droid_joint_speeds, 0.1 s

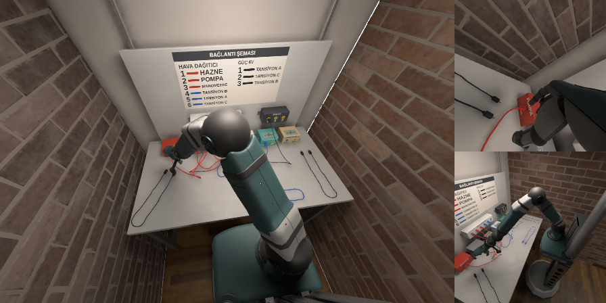R joints -38 35 107 -9 -15, 544 386 158, 24 -1 -97, 64 76 15, 42, tips 15 8 124, 15 86 125, 6 44 74. Torso joints 724. Base. Head -7 50. Camera 16 164 811, 64 -8 -77, -12 -99 0

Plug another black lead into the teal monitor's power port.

[-0.20, 0.44, -0.26, -0.23, -1.33, 0.56, 0.000, 0.000, 0.000, 0.000, 0.000, 0.000, 0.000, 0.000, 0.000, 0.000, 0.000, 0.000, 0.00, 0.00, 0.00]
